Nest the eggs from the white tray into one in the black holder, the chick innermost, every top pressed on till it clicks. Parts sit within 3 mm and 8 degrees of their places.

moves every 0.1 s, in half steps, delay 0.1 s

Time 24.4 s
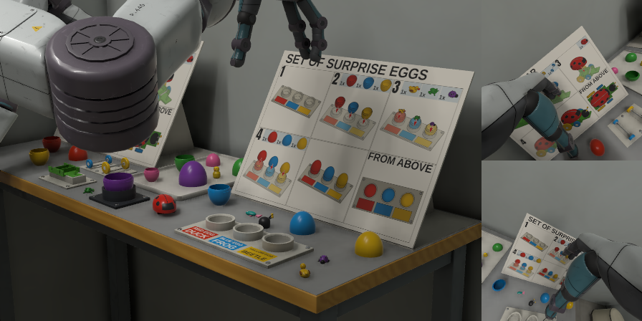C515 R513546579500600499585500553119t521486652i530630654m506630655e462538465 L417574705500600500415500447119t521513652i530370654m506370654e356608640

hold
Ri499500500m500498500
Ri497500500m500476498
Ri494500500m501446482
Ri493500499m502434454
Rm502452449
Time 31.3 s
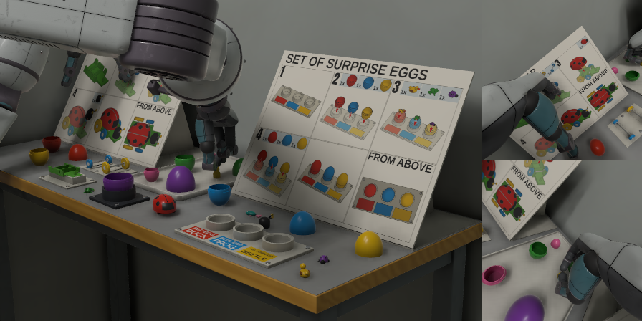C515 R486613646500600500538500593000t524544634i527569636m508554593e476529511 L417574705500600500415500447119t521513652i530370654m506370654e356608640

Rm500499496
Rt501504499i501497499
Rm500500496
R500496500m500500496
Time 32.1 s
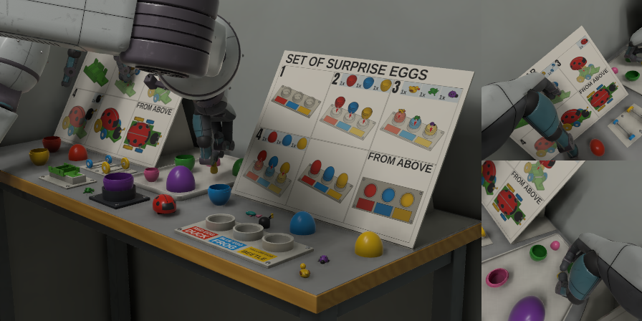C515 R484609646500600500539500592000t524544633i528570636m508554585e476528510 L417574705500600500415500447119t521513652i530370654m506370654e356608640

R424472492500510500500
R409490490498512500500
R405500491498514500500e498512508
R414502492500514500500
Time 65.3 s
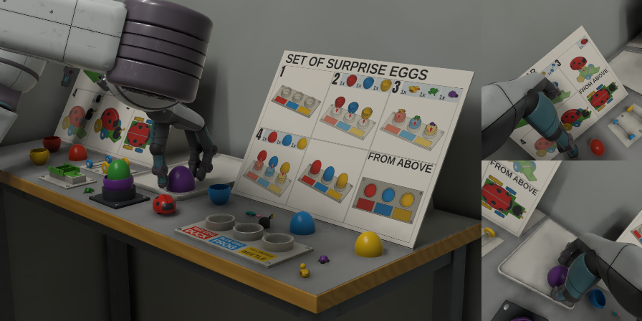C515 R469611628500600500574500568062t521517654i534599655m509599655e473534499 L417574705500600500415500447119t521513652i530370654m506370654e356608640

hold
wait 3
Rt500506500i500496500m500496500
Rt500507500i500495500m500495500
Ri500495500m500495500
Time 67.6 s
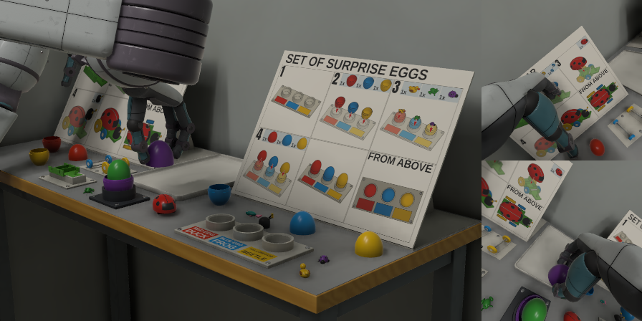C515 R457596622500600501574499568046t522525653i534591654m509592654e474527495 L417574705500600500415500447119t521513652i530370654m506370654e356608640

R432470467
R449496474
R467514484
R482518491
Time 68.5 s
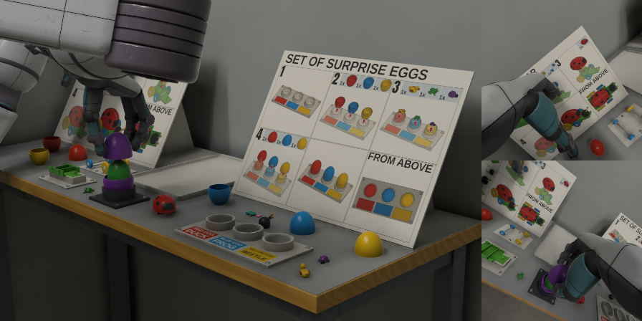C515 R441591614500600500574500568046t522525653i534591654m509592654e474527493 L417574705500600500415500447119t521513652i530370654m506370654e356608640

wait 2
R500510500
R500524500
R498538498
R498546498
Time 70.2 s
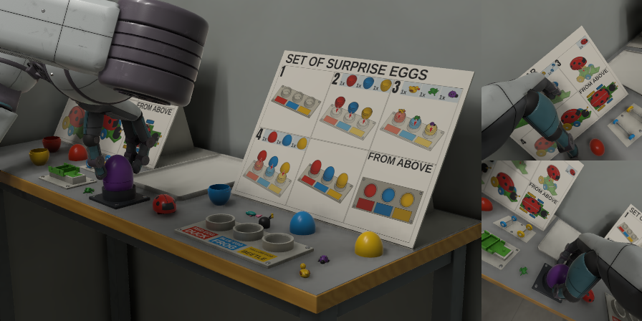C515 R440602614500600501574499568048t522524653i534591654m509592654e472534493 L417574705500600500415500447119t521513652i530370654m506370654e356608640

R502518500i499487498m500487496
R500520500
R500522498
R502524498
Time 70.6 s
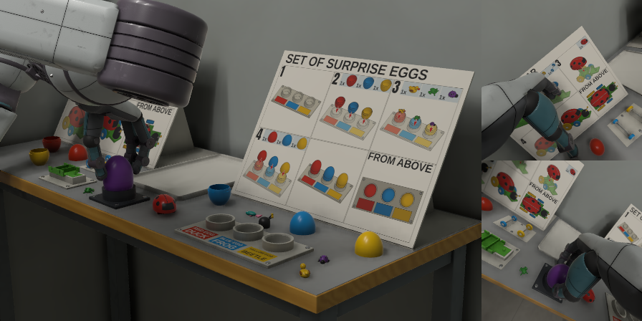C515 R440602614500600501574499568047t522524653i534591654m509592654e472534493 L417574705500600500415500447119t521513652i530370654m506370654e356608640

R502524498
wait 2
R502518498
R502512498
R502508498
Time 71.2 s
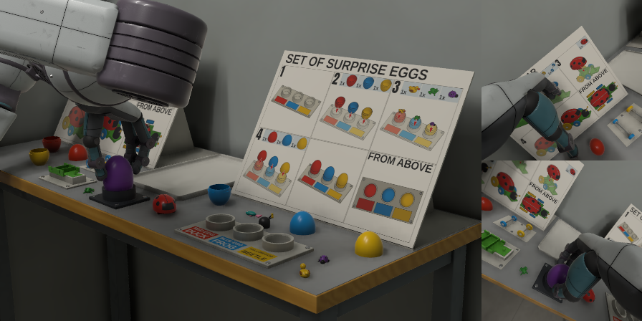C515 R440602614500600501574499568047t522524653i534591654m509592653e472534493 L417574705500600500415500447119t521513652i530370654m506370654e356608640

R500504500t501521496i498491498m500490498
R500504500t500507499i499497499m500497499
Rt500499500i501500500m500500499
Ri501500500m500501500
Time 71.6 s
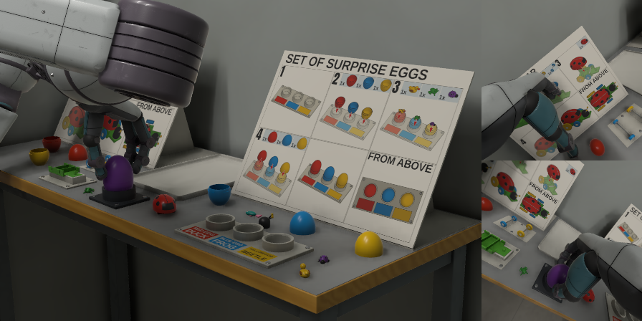C515 R440602614500600500574500568048t521524653i534591654m509592654e472534493 L417574705500600500415500447119t521513652i530370654m506370654e356608640

Ri500501500
Rt500499500m500501500
R500500498i499502500m500501500
R500494498t500495500i500506500m500505500
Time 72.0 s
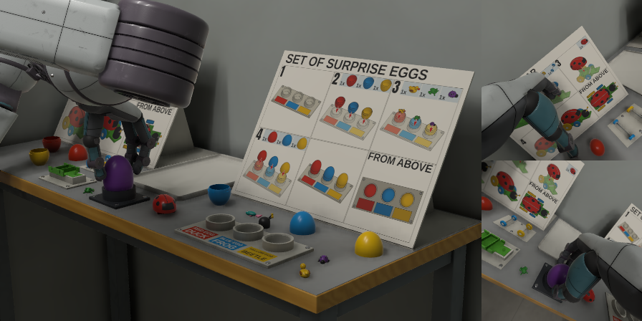C515 R440603614500600500574500568052t521521653i535593654m509594654e472534493 L417574705500600500415500447119t521513652i530370654m506370654e356608640

R500486500t500491500i499511500m500510500
R498464498t500489500i499512500m500512500e506474502
R494442494t500489500i499511500m500512500
R485422487t500490500i500510500m500511501
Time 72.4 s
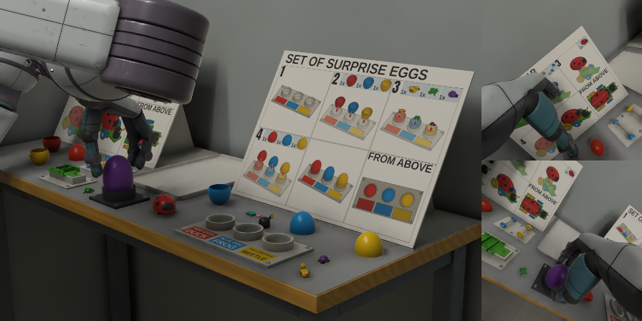C515 R440599614500600500574500568070t521513653i534603654m509603654e473532493 L417574705500600500415500447119t521513652i530370654m506370654e356608640

R477414481t500489500i500510500m500510501
R473418475t500491500i500509500m500508500
R473432475i500505500m500504500
R481456483
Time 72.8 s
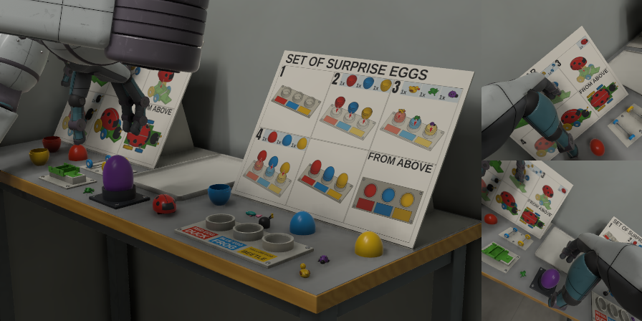C515 R436582610500600501574499568096t521500653i534616654m509617655e474523491 L417574705500600500415500447119t521513652i530370654m506370654e356608640

R490478490
R496492496
hold
hold
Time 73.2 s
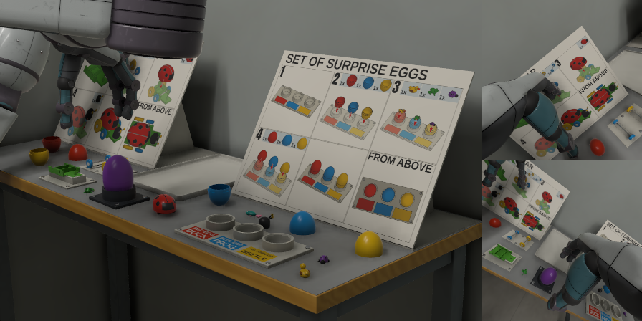C515 R433575607500600500574500568100t521498653i534618654m509618655e474520491 L417574705500600500415500447119t521513652i530370654m506370654e356608640

hold
hold
hold
hold
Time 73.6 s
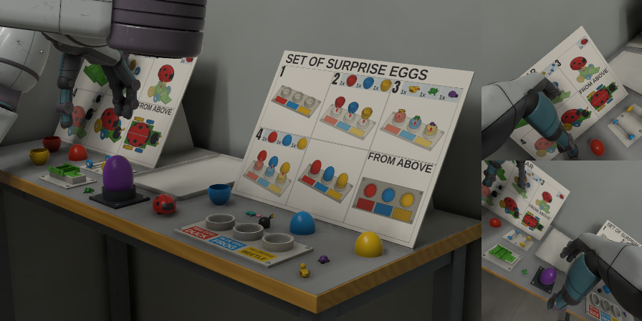C515 R433575607500600500574500568100t521498653i534618654m509618655e474520491 L417574705500600500415500447119t521513652i530370654m506370654e356608640

hold
hold
hold
hold
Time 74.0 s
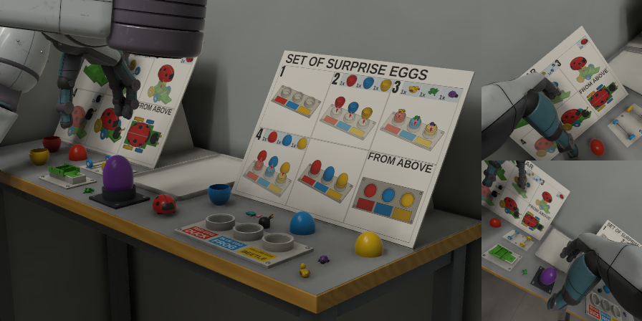C515 R433575607500600500574500568100t521498653i534618654m509618655e474520491 L417574705500600500415500447119t521513652i530370654m506370654e356608640

done
